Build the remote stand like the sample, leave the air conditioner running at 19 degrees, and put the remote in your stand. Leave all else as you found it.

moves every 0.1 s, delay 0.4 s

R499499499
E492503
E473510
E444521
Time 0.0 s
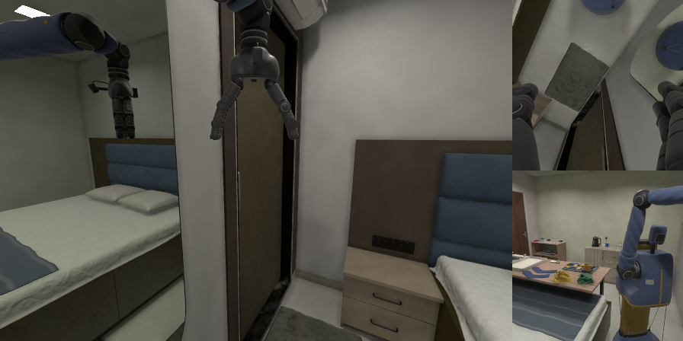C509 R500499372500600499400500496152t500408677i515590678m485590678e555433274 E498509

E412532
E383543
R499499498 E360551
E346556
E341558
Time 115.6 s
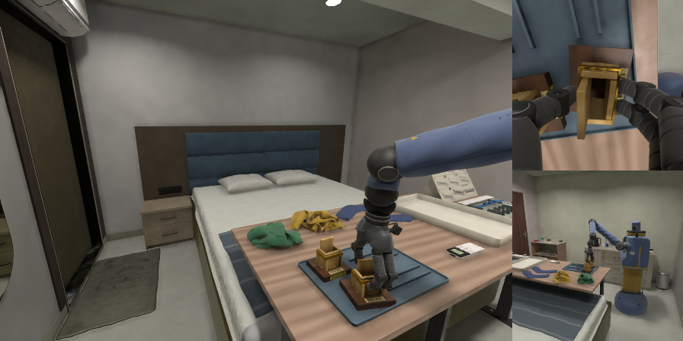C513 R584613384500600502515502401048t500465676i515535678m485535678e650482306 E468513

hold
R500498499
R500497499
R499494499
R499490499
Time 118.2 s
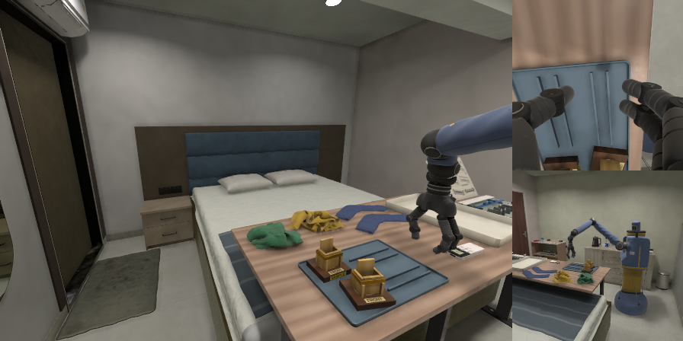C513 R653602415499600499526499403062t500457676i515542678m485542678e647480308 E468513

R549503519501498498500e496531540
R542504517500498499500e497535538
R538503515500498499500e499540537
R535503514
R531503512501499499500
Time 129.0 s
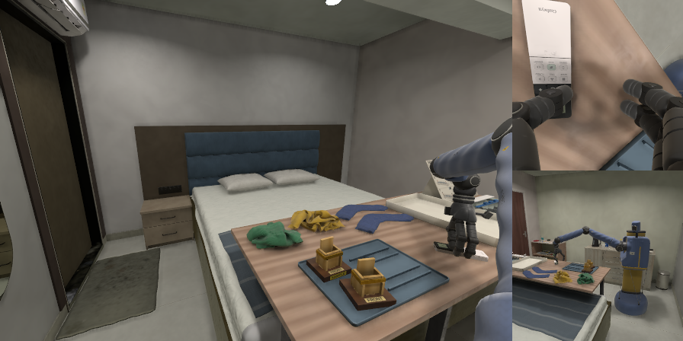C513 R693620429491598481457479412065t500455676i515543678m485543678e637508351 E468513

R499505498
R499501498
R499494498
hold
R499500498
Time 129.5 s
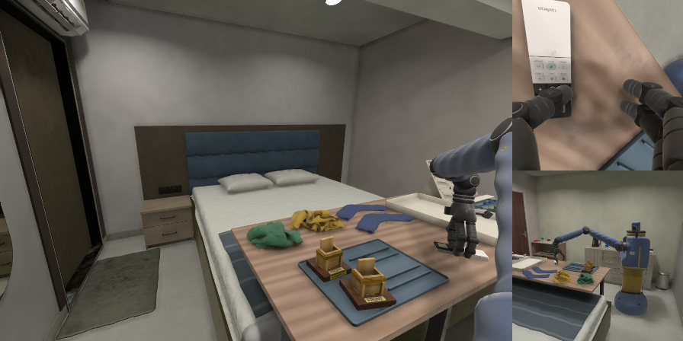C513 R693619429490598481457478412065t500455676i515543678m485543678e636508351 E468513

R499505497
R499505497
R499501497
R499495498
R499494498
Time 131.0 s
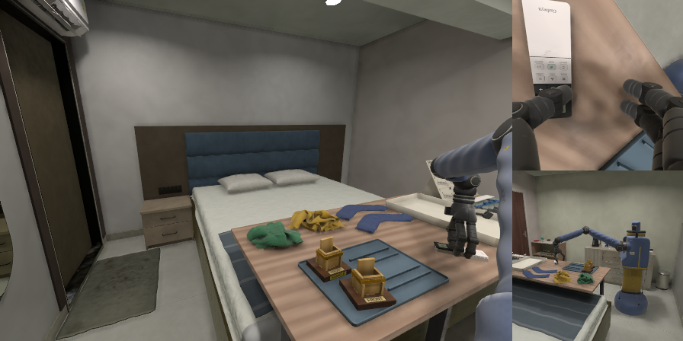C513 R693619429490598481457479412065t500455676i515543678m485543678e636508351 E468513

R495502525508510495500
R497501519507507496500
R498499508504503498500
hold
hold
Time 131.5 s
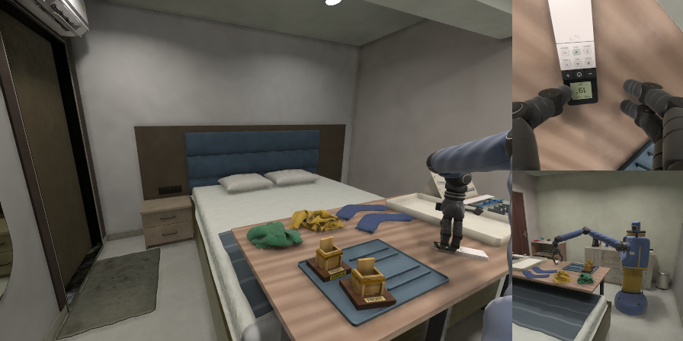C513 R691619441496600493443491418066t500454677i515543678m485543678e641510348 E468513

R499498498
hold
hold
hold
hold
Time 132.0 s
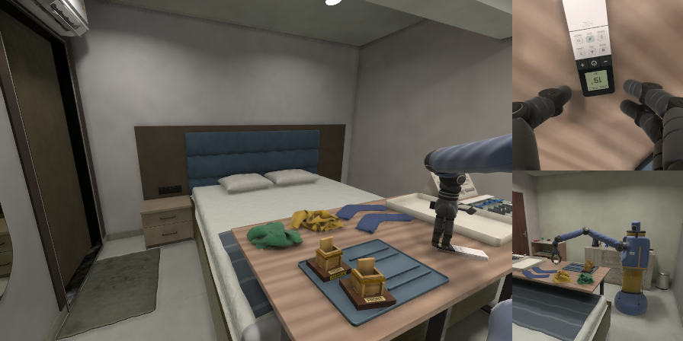C513 R691620447499600499438498422066t500454677i515543678m485543678e643511346 E468513

hold
hold
hold
hold
hold
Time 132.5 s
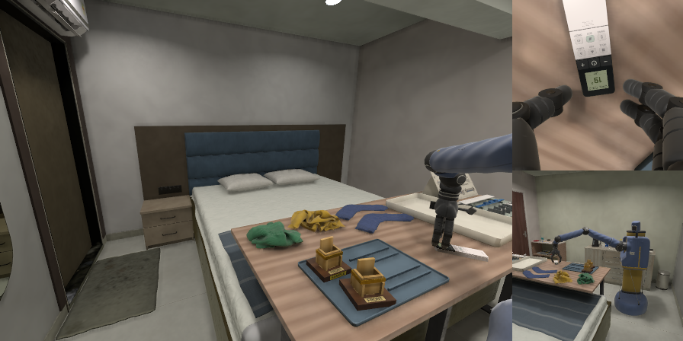C513 R691620447499600499438498421066t500454677i515543678m485543678e643511346 E468513

hold
hold
hold
hold
hold
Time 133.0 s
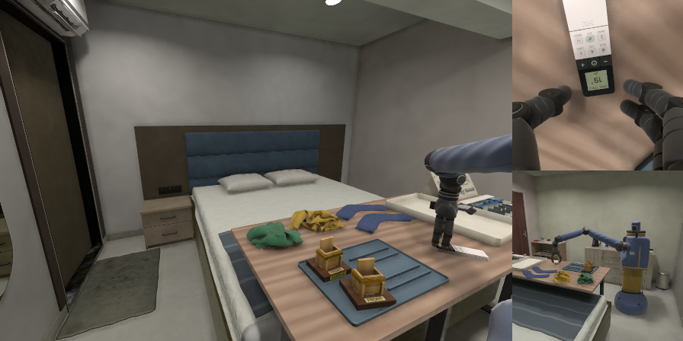C513 R691620447499600499438498421066t500454677i515543678m485543678e643511346 E468513

hold
hold
hold
R499499498t500503500i500498500m500498500
R499500498
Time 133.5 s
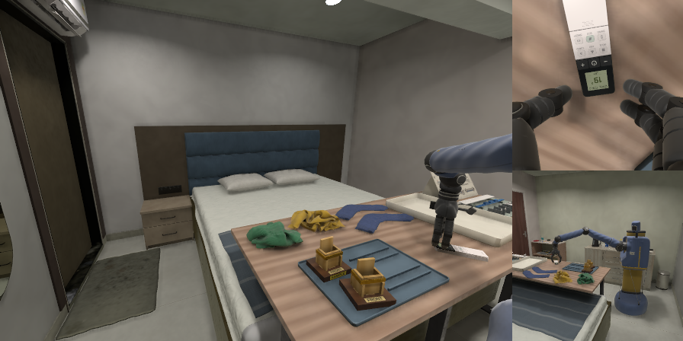C513 R691620447499600499438498421066t500454677i515543678m485543678e643511346 E468513

R499501497500501499500t500506499i500496500m500496500
R499502497t500502499i500499500m500499500
R499506498t500504500i500497500m500497500
R500509499t500499500i500501500m500500501
R500509499i500501500
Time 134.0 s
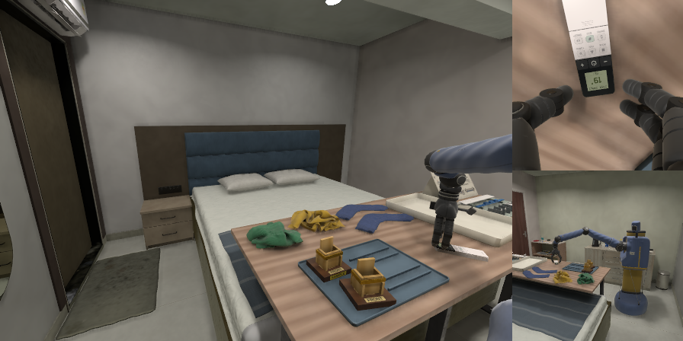C513 R691620447499600499438498421063t500456677i515542678m485542678e643511345 E468513

R499506498501500500500t500498500i500501500m500501500
R499503498
hold
R499500498
hold
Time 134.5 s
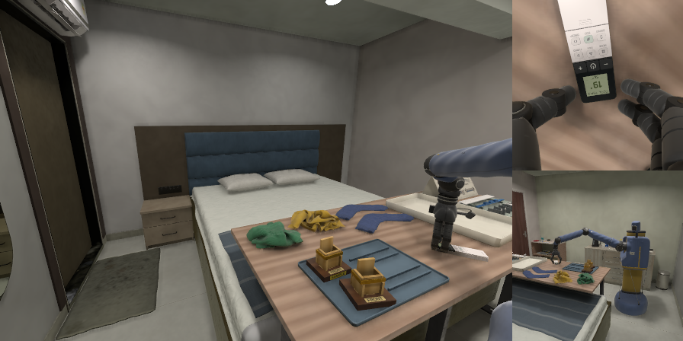C513 R691625447500600498437499422059t500459676i515540678m485540678e644513346 E468513

hold
hold
hold
hold
hold
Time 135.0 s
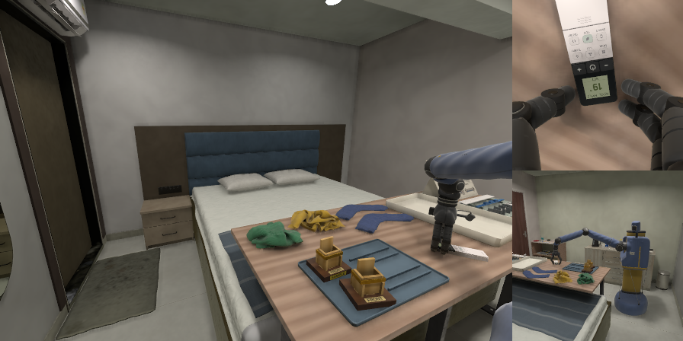C513 R691626446500600499437499422059t500458676i515540678m485540678e646514345 E468513

Rt500504501i500497501m500504500
hold
Rt500505500i500496500
Rt500505500i500495500
hold
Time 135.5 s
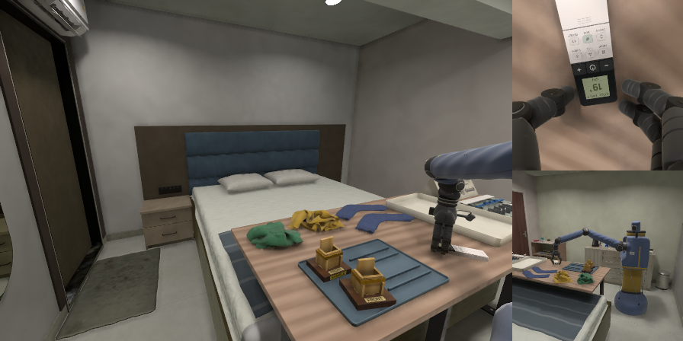C513 R691626446500600499437499422059t500458676i515540678m485540678e646514345 E468513

Ri500496500
Ri500496500
Ri500495499
Rt500502499
Rt500503499i500495499
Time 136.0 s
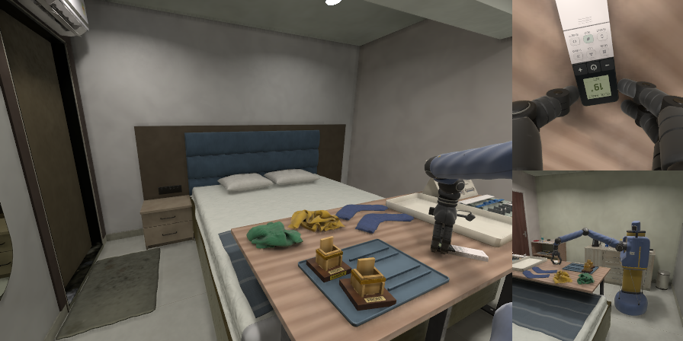C513 R691626446500600499437499422052t500465677i515535678m485544678e646514345 E468513

Ri500495499
Rt500504499
hold
hold
hold
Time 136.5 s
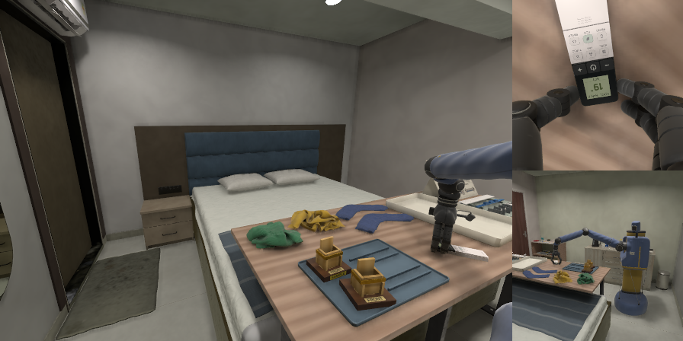C513 R691626446500600499437499422051t500465677i515533678m485544678e646514345 E468513

hold
hold
hold
hold
hold
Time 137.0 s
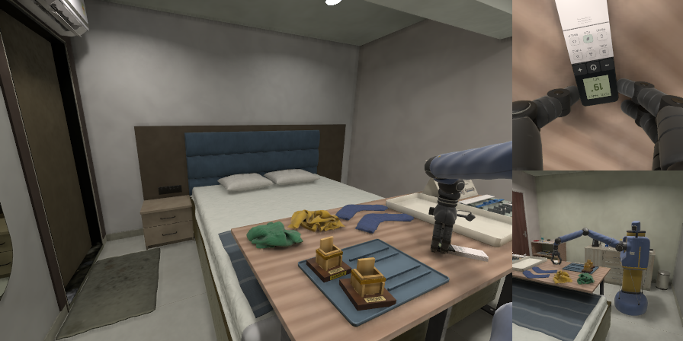C513 R691626446500600499437499422050t500466676i515533678m485544678e646514345 E468513

R499495498
R500490498e498506507
R502480497
R505472495
R509466493
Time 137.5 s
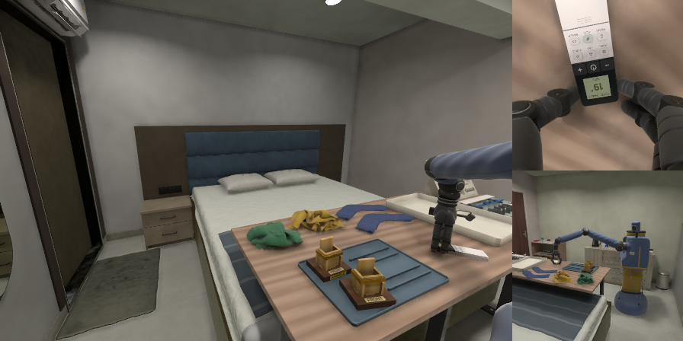C513 R691626446500600499437499422050t500466676i515533678m485544678e646514345 E468513

R513464492
R516466490
R519469489
R522472487
R524476486
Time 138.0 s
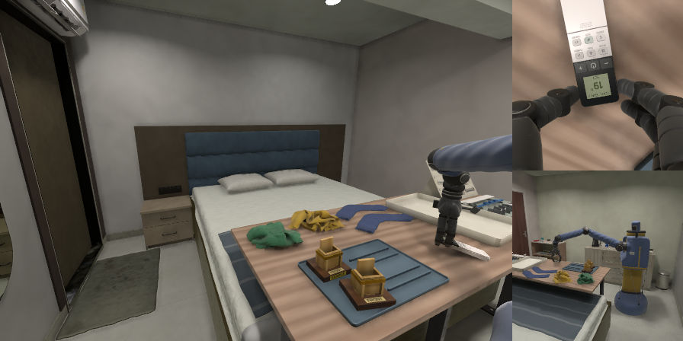C513 R693616445500600499437499422050t500466676i515533678m485544678e644510344 E468513

R527479484
R528482484
R525487486
R519491488
R510491492
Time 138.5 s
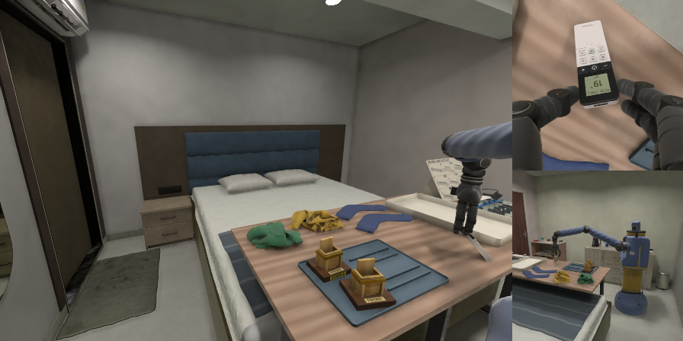C513 R705601440499600499437499422050t500466676i515533678m485544678e641505344 E468513

R502488496
R498484498
R498484498
R499489498
hold
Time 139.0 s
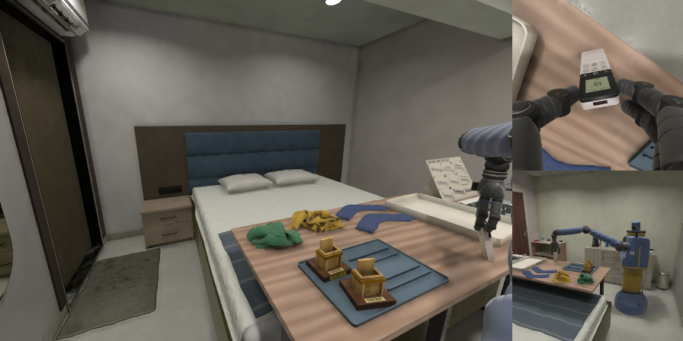C513 R717595434499600499437499422050t500466676i515533678m485544678e639506346 E468513

hold
hold
hold
hold
hold
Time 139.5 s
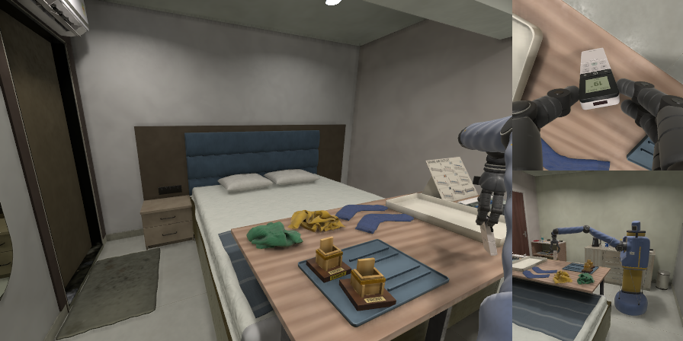C513 R717590435500600499437499422050t500466676i515533678m485544678e637504348 E468513

hold
hold
hold
hold
hold
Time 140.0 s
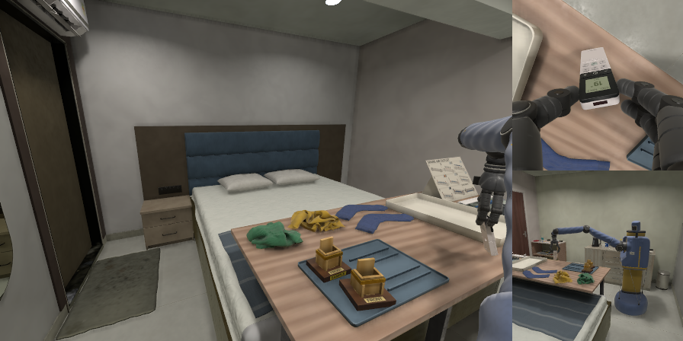C513 R717590435500600499437499422050t500466676i515533678m485544678e637504348 E468513

R499494498t500500501i500492499
R499489498i500487499
R497483498t500501500e492508513
R495479496t500505499i500487498
R489483493501502500500t500508498i500487497
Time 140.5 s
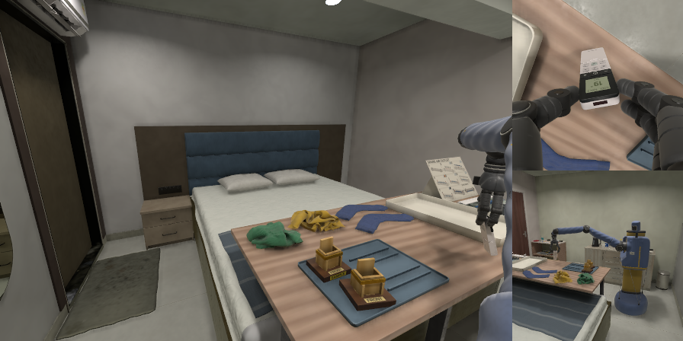C513 R717590435500600499437499422050t500466676i515533678m485544678e637504348 E468513

R483490490501504500500t500512496i500488496
R480494489501505501500
R478495489501504501500
R478496489501504501500t500504500i500498498e511489476
R478496489502505501500t500504500i500497497e510488477
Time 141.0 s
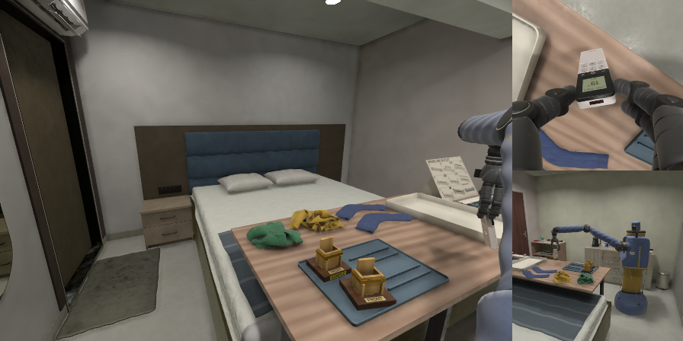C513 R715582433500600500436500423051t500462678i515528679m485544678e635500346 E468513

R476495488502505501500t500506501i500496497e508487476
R470494487502506501500t500507500i500492497e506483471
R466493485502507501500t500507499i500489497e503480469
R466492483502507501500t500507498i500486498e501480470
R463493482503508502500e504484468
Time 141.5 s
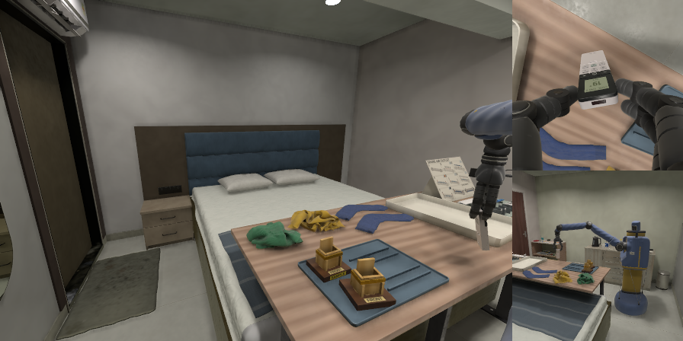C513 R704581429499600503430501429051t500465677i515532678m485544678e642490330 E468513

R458493481503509503500e510492464
R454493479503510503500
R450491477503511503500
R444491475504512503500
R439489473504513504500
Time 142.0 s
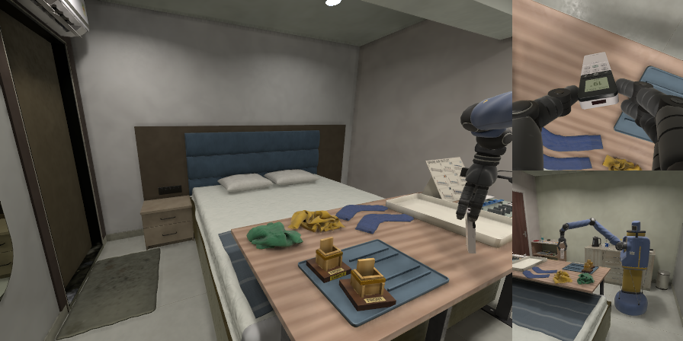C513 R689579422499600506422503437050t500466678i515532678m485544678e645478309 E468513

R434489471504514504500
R430489470504514505500
R429489469504514506500e514513469
R430489469504514506500
R429489469503514506500
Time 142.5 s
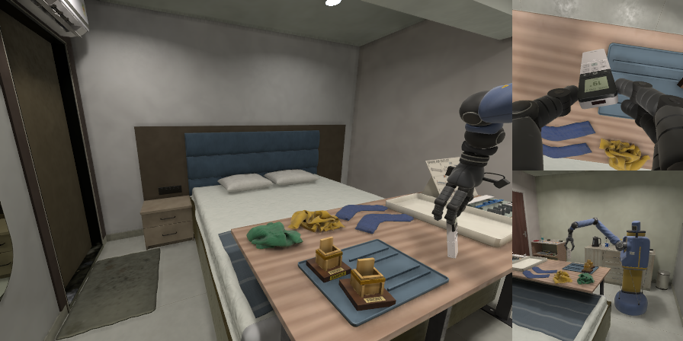C513 R658575409497599515410504457050t500465678i515531679m485544678e654478284 E468513

R429490470503514507500
R431490471503514507500
R436491473503512507500e506508495
R446492477502510506500
R456493483502508505500
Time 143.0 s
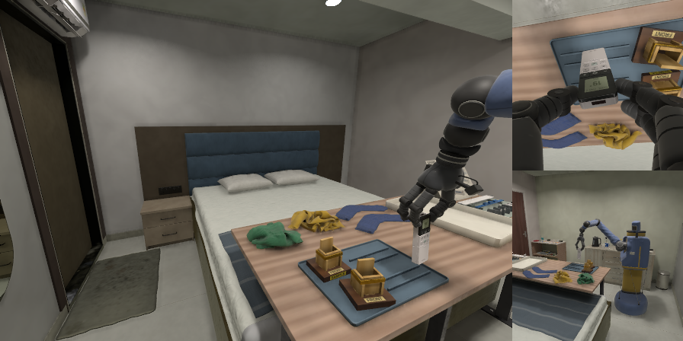C513 R625571394496597523402500481050t500465678i515531679m485544678e660483267 E468513

R470497492501505504500
R481500500500503503500
R489504508
R494506512
R497505511
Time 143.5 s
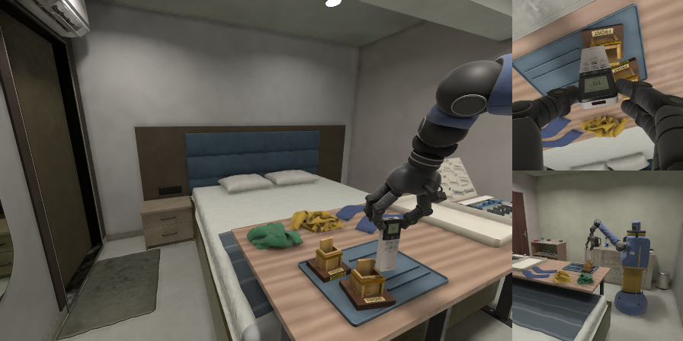C513 R591567379494595532401491505050t500465678i515531679m485544678e662486264 E468513

R499502506
R499500501
hold
hold
hold
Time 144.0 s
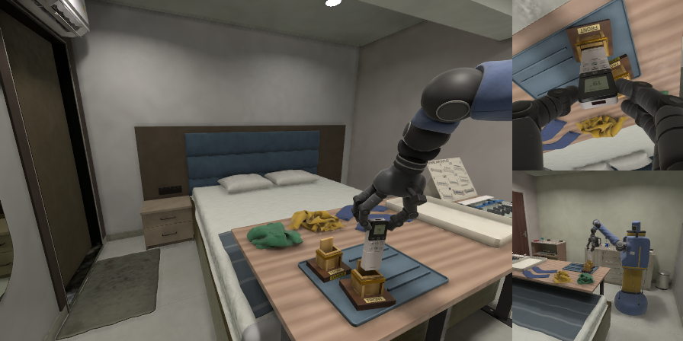C513 R585569383492595531401489508050t500465678i515531679m485544678e662486271 E468513

hold
hold
R499499500
hold
hold
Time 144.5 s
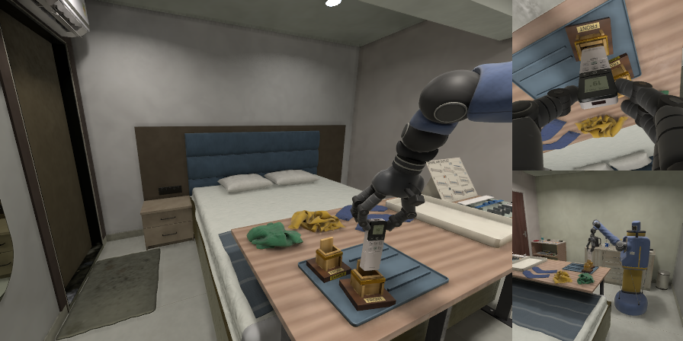C513 R585570384492595532401489508050t500465678i515531679m485544678e662486272 E468513

R500498499
hold
hold
hold
hold
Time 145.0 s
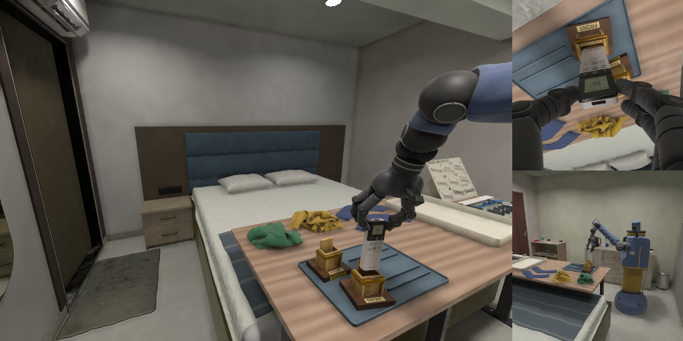C513 R585570384492595532401489508050t500465678i515531679m485544678e662486272 E468513

hold
R499498499
hold
hold
hold
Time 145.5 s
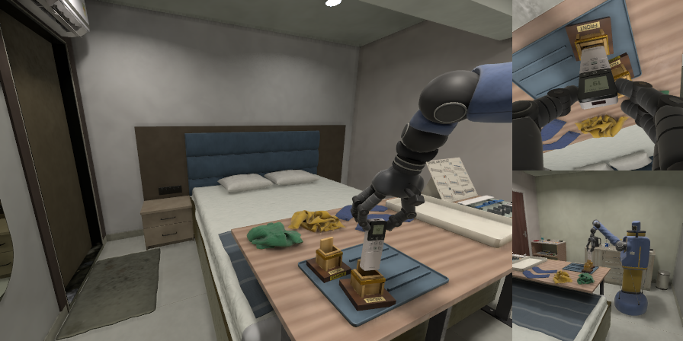C513 R585570384492595532401489508050t500465678i515531679m485544678e662486272 E468513

hold
hold
hold
hold
hold
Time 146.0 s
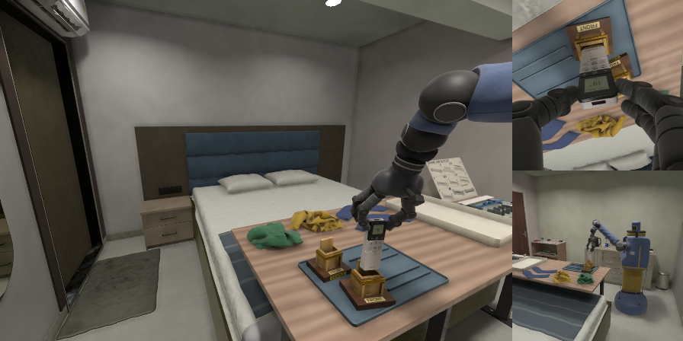C513 R585570384492595532401489508050t500465678i515531679m485544678e662486272 E468513

hold
hold
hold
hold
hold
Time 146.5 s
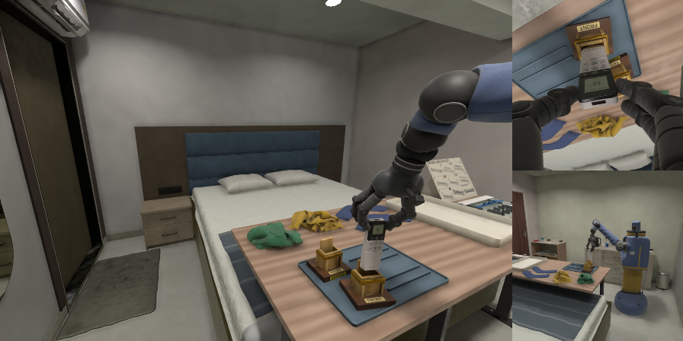C513 R585570384492595532401489508050t500465678i515531679m485544678e662486272 E468513

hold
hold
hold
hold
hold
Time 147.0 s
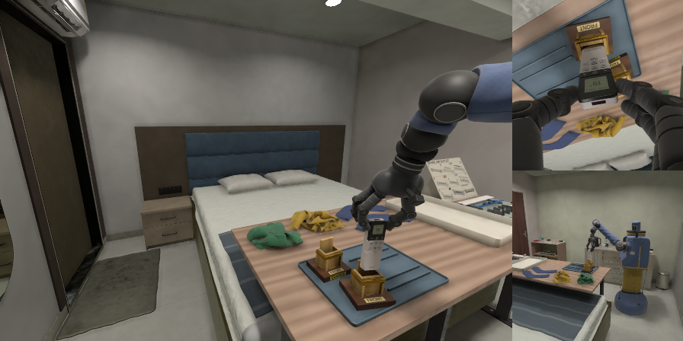C513 R585570384492595532401489508050t500465678i515531679m485544678e662486272 E468513

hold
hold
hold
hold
R498500500500500499500
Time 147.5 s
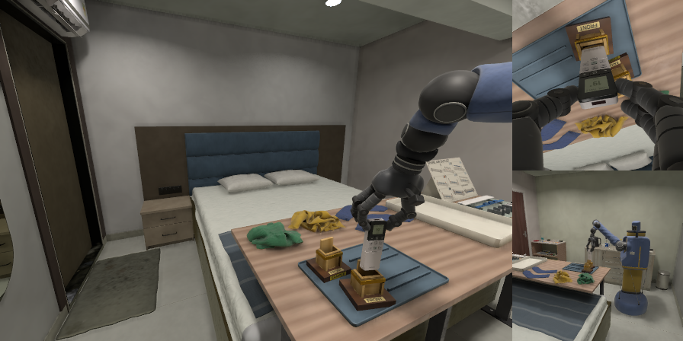C513 R585570384492595532401489508050t500465678i515531679m485544678e662486272 E468513

R497502501499500498500
R497504501499500498500
R498505501
R499506500500500499500
R499507499
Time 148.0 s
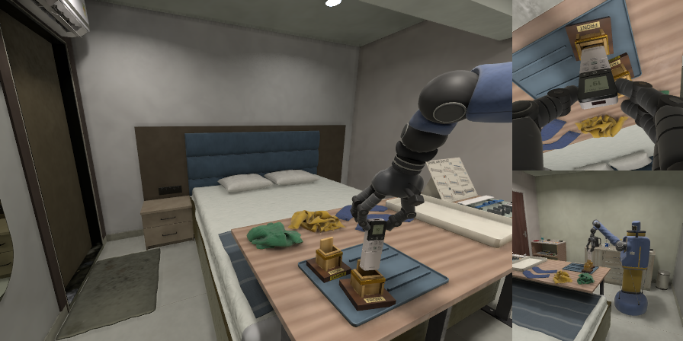C513 R585570384492595532401489508050t500465678i515531679m485544678e662486273 E468513

R499509498
R499512498
R500515499
R500517500
R499519499
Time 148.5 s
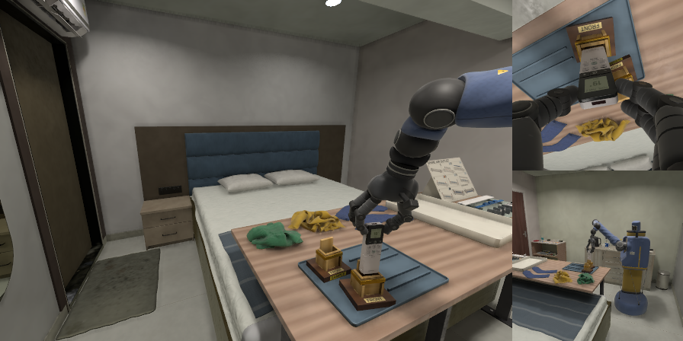C513 R585574385495595531401492508050t500465678i515531679m485544678e661485276 E468513

R499518499
R499514499
R500510499
R499507498
R499505498
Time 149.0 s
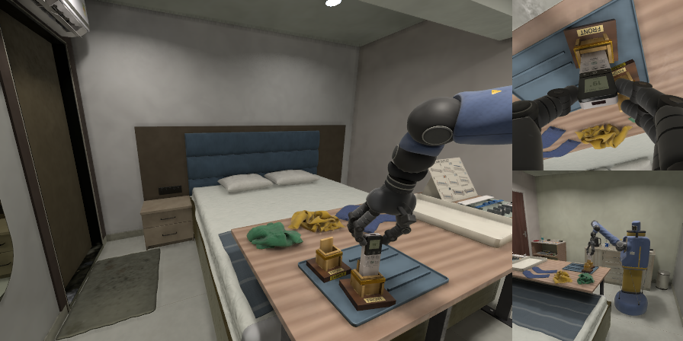C513 R585583385495595531401492508050t500465678i515531679m485544678e664490279 E468513

hold
R500500499t500501499i500497499
Rt500502498i500495499
Rt500503497i500492498
Rt500505497i500489498
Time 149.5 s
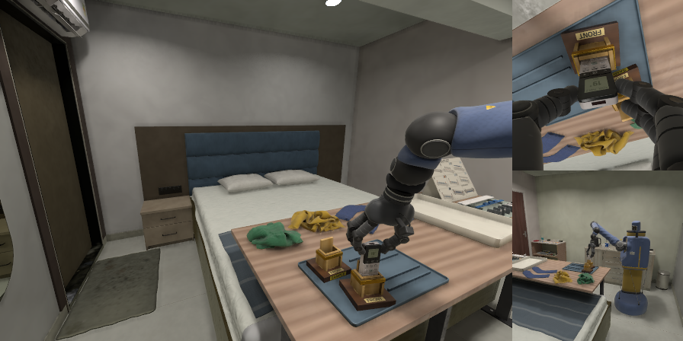C513 R585589385495595531401492508050t500465678i515531678m485544678e665493281 E468513

Rt500506498i500487498
Rt500508499i500486498
hold
hold
Rt500490500i500512500
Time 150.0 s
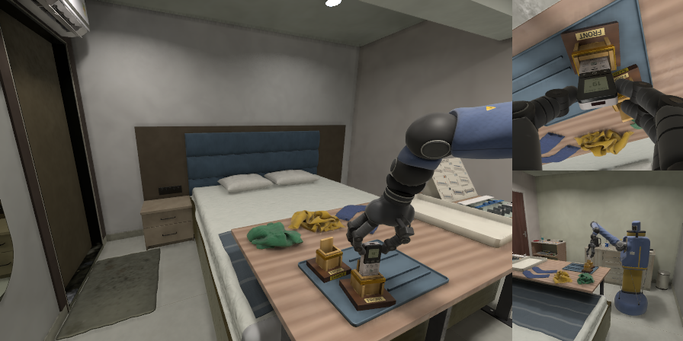C513 R585589385494595531401492508051t500464676i515531678m485544678e665493281 E468513

Rt500484499
Rt500484499i500512500
R499499499t500494500i500512499
Rt500503500i500506499
Rt500505501i500502500
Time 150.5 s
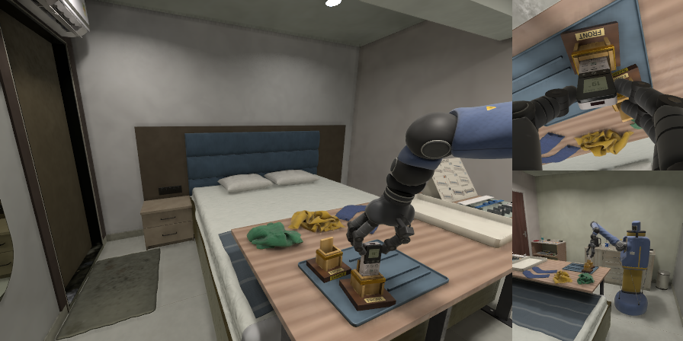C513 R585589385494595531401491508052t500463676i515531679m485544678e665493281 E468513

Rt500504501i500499500
hold
hold
hold
hold
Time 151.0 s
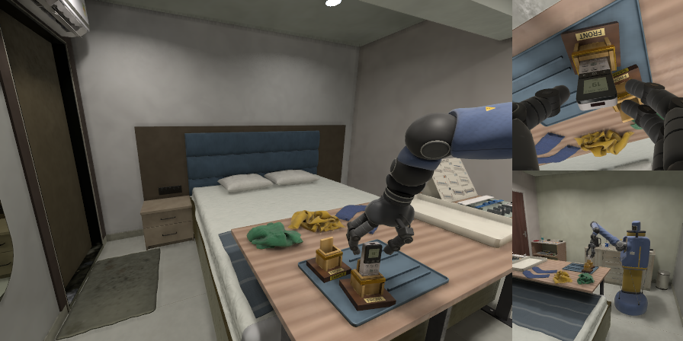C513 R585590385495595531401492508070t500452676i515546678m485544678e665493282 E468513

hold
hold
R499495499
R499491499
R500483498e497493492
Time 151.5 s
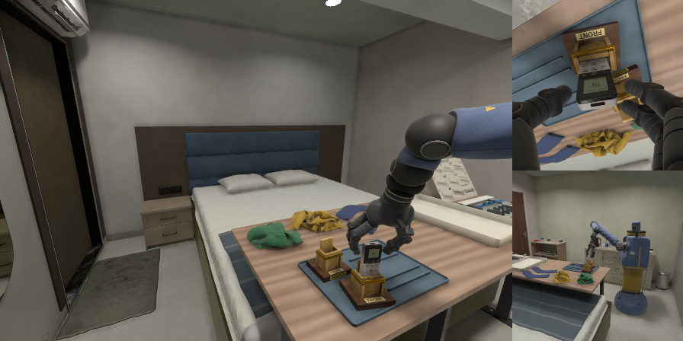C513 R585590385495595531401492508068t500454677i515545678m485544678e665493282 E468513

R501475496
R506467490
R512464484
R516467479
R516474478
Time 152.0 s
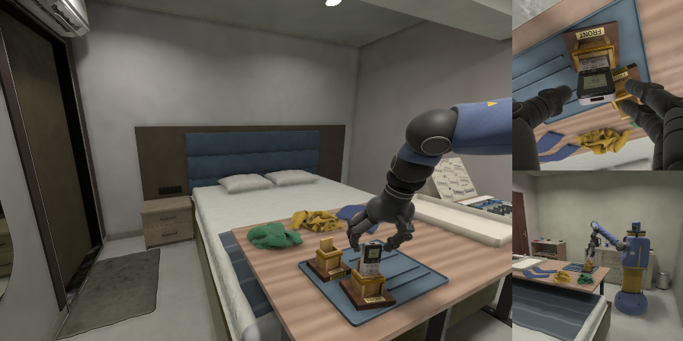C513 R585586384495595531401492508068t500454677i515545678m485544678e664491280 E468513

R513482482
R509487488
R504493494
hold
hold
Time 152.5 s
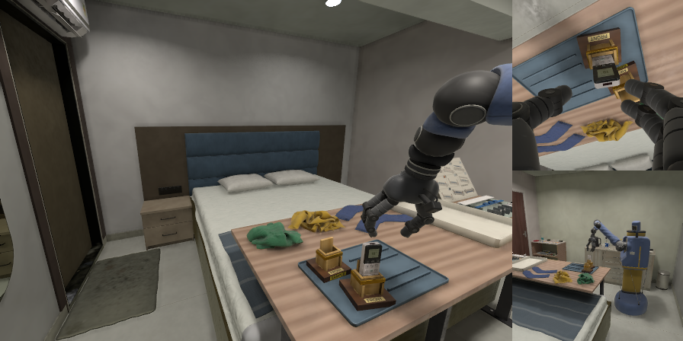C513 R591570377494595531401492508068t500454677i515545678m485544678e663487263 E468513

hold
hold
hold
hold
hold
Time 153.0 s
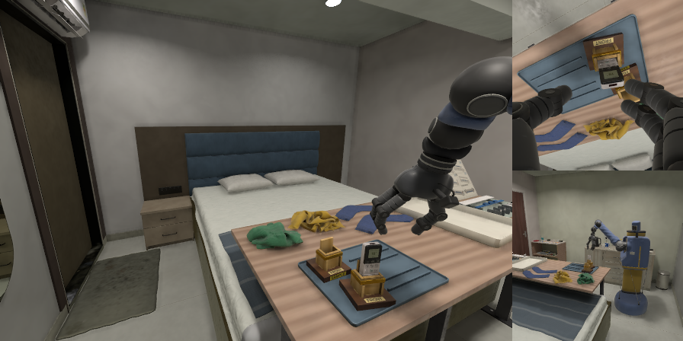C513 R594567374494595531401492508068t500454677i515545678m485544678e663487258 E468513

hold
hold
hold
hold
hold
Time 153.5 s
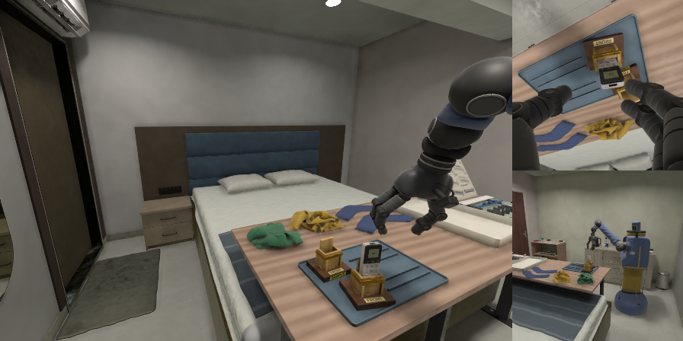C513 R594567374495595531401492508068t500454677i515545678m485544678e663487258 E468513

hold
hold
hold
hold
hold
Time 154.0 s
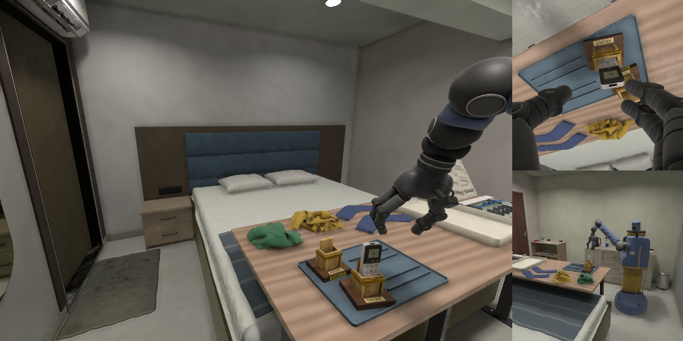C513 R594567374495595531401492508068t500454677i515545678m485544678e663487258 E468513

hold
hold
hold
hold
hold
